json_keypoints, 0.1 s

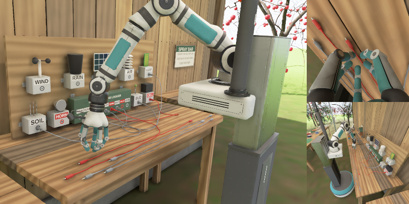R 417 433 53, -1 17 -99, 7 -98 -17, 30, tips 0 -23 147, 22 -7 147, 14 19 147, -14 18 146, -22 -7 147. Base. Camera -370 1099 514, 58 -78 -25, -79 -60 6
{"arm": {"points": [418.8, 412.8, 171.8, 415.5, 457.5, 57.7, 418.9, 408.2, 49.3], "thumb": [0.0, -22.7, 147.0], "index": [21.6, -7.4, 146.7], "middle": [13.9, 19.1, 146.6], "ring": [-13.6, 18.3, 146.3], "little": [-22.1, -7.0, 146.9]}, "base": [0.0, 0.0, 0.000]}

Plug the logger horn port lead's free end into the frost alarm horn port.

{"arm": {"points": [412.2, 442.4, 158.4, 411.1, 486.8, 44.2, 413.2, 437.7, 36.0], "index": [21.5, -7.4, 146.7], "middle": [13.8, 18.8, 146.4], "ring": [-14.2, 18.8, 146.1], "little": [-22.0, -7.7, 146.7]}, "base": [0.2, 0.1, 0.000]}
